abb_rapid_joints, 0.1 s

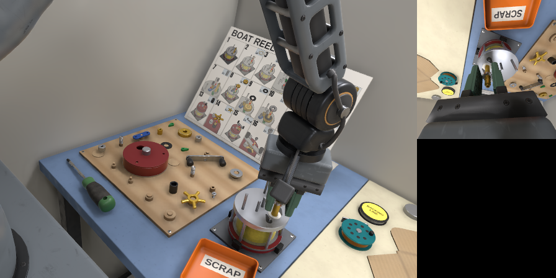R joints 20 36 108 0 36 -47, 473 -147 109, 0 0 -100, -45 89 1, 22. Torso joints 519. Base. Camera 58 -277 455, 70 49 -52, 64 -75 15
MoveAbsJ [19.7,35.9,108.3,0.4,36.0,-46.9], vmax, fine, tool0;
g_MoveTo 21.7;
Set_torso [519.1];
Set_base [0.0,0.0,0.0];

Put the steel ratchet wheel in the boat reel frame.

MoveAbsJ [19.7,36.6,108.2,0.4,35.4,-46.9], vmax, fine, tool0;
g_MoveTo 17.2;
Set_base [0.2,0.0,0.0];
